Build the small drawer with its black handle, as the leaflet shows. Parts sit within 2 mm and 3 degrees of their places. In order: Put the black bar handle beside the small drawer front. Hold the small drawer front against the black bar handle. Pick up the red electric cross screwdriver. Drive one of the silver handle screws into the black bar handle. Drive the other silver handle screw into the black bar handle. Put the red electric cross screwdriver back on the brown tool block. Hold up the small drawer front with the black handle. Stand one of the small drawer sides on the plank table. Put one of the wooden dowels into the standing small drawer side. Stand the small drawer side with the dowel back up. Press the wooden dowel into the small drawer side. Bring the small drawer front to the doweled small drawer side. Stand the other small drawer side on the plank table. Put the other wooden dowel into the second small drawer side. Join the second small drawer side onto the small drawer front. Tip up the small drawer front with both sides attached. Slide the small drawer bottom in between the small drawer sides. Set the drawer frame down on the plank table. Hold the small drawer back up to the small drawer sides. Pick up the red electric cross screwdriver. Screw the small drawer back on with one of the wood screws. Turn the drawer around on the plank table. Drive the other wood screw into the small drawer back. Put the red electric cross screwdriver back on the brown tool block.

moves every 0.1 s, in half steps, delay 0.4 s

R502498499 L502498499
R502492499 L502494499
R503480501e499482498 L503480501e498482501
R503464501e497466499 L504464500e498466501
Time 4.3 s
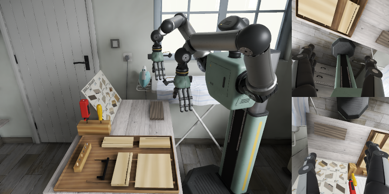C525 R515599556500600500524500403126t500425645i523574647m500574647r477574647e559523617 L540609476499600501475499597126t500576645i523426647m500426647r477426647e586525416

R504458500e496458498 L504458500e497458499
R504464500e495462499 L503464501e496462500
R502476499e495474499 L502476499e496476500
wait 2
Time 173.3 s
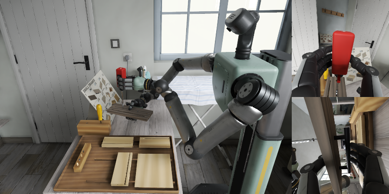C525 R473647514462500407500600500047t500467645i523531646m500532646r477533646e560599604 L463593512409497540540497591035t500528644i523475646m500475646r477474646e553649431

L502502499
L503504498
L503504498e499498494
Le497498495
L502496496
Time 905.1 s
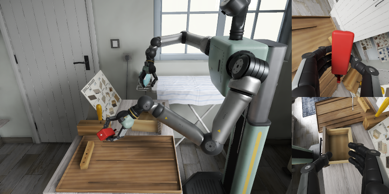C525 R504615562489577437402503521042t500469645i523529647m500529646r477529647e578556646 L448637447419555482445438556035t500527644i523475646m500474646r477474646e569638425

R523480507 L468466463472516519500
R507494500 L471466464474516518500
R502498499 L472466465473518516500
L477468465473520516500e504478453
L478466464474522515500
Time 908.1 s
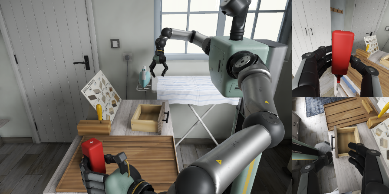C525 R518603568490577437402504520042t500469645i523529647m500529646r477529647e592556650 L467594349424501564564501576035t500528644i523475646m500474646r477474646e579576365

hold
hold
hold
hold
R502498503 L503496505
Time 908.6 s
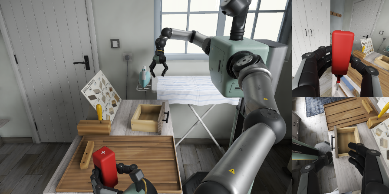C525 R518603568490577437402504520042t500469645i523529647m500529646r477529647e592556650 L473594344425499566566498575035t500528644i523475646m500474646r477474646e578574365

R503498505 L505496509
R503500505
R503500505
hold
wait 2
B499501494
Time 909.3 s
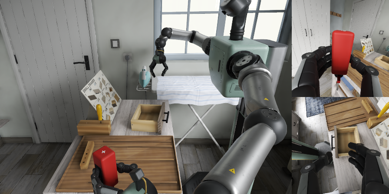C525 R518603569490577437402504520042t500469645i523529647m500529646r477529647e592557650 L473594344425499566566498575035t500528644i523475646m500474646r477474646e579575364

B499504484
R504498502 B498506473
B497508464
B496510454
B495513446
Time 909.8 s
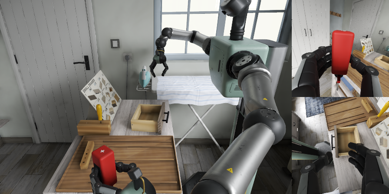C525 R519604571488577437403504523042t500469645i523529647m500529646r477529647e596557650 L470594347427499568568499573035t500528644i523475646m500474646r477474646e576575365

B495514438
B495515433
B494517427
B494518424
B494517422
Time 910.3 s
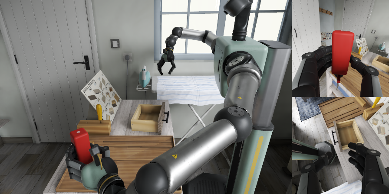C525 R535603582477577440408504540042t500469645i523529647m500529646r477529647e625557646 L445594372440499580580499560035t500528644i523475646m500474646r477474646e553575370

B494517421
B494518422
B495517426
B495516429
B495515434
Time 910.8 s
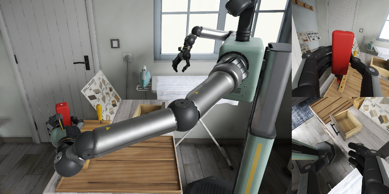C525 R564603595460577449424504565042t500469645i523529647m500529646r477529647e668557630 L417594420466499594594498534035t500528644i523475646m500474646r477474646e519575387

B495514440
B495512447
B496509457
B497507467
B498505477
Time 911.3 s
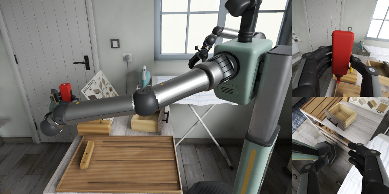C525 R591603599449577461444504583042t500469645i523529647m500529646r477529647e701557606 L404594468492499600600498508035t500528644i523475646m500474646r477474646e494575409

B499503487
L504496500
hold
hold
hold
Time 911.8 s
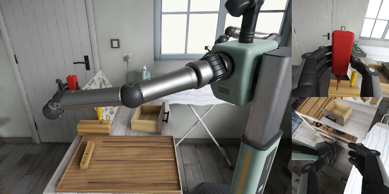C525 R604603598444577468454504588042t500469645i523529647m500529646r477529647e714557592 L403594490504499600600498496035t500528644i523475646m500474646r477474646e485575421

R504502500 L504500500
R504514500e497514502 L504512500e499516503
R503532501e497532502 L504528500e498532501
R503544501e497542502 L504540500e499542503
R502546499e498540501 L504542500e499542505
R503544498e498540501 L504540500e498542504
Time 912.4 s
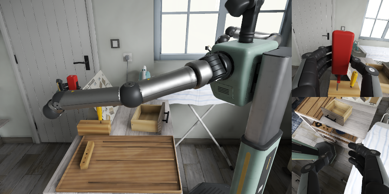C525 R604604598445577468453504588042t500469645i523529647m500529646r477529647e714557592 L402595490503499600600499496035t500528644i523475646m500474646r477474646e485575421

R504540500e498540501 L504536500e498542501
R504532500e497538502 L504528500e499538498
R504518500e497530502 L504516500e501528497
hold
hold
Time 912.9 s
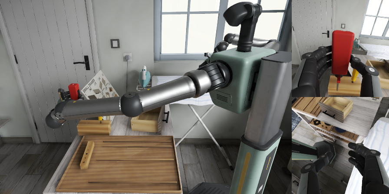C525 R604617598445577468453504588042t500469645i523529647m500529646r477529647e714569592 L402608490503499600600498496035t500528644i523475646m500474646r477474646e485588422

hold
hold
hold
L507498515
R502500499 L509500530
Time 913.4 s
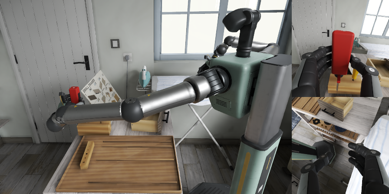C525 R604620598444577468453504588042t500469645i523529647m500529646r477529647e714573592 L402610490503499600600499497035t500528644i523475646m500474646r477474646e485591421

L512504547t500467486m500522492r500523491
L513508557
L514512559498498501500
L511512549
L511516538501500502500
L507518524
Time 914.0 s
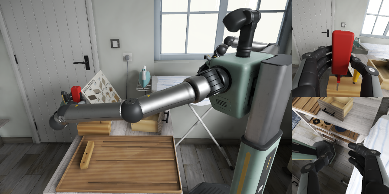C525 R604620598445577468453504588042t500469645i523529647m500529646r477529647e714573592 L404612498503499600600498497035t500528645i523475646m500475646r477475646e485594423

L505518516
L505512509
hold
L504498500
hold
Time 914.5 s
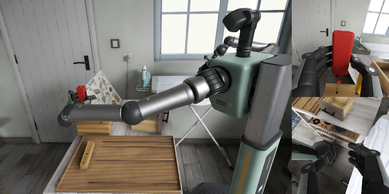C525 R604620598445577468453504588042t500469645i523529647m500529646r477529647e714573592 L405617509503499600600499497035t500528645i523475646m500475646r477475646e484598427

hold
hold
hold
L504494500
L504494502
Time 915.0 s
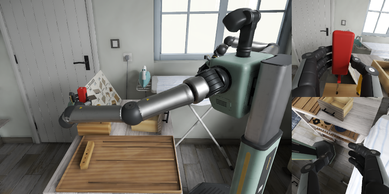C525 R604620598445577468453504588042t500469645i523529647m500529646r477529647e714573592 L405619509503499600600499497035t500528645i523475646m500475646r477475646e484599428

hold
L504496500
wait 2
L503504498
L503514498
L503518501
L502518499
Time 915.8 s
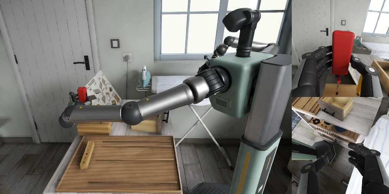C525 R604620598445577468453504588042t500469645i523529647m500529646r477529647e714573592 L405619510503499600600499497035t500528645i523475646m500475646r477475646e484599428

L504516500
L506514499
L504508500
hold
hold
